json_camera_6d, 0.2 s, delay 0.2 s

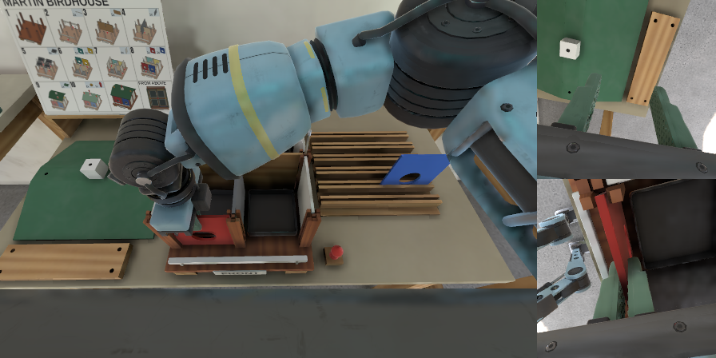R -141 83 437, -1 56 83, -1 -83 56, 5. L -410 -82 313, -1 57 82, 2 82 -57, 50. Base. Head 0 56. Camera 1315, 0 -57 -82
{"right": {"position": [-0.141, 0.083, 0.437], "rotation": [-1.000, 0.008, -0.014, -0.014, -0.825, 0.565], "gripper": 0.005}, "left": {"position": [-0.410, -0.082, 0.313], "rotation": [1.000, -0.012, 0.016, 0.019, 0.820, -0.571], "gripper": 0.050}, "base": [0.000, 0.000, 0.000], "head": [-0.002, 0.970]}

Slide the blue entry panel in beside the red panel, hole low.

{"right": {"position": [-0.141, 0.083, 0.434], "rotation": [-1.000, 0.010, -0.025, -0.022, -0.825, 0.565], "gripper": 0.033}, "left": {"position": [-0.410, -0.082, 0.312], "rotation": [1.000, -0.012, 0.016, 0.019, 0.820, -0.571], "gripper": 0.050}, "base": [0.000, 0.000, 0.000], "head": [-0.002, 0.970]}
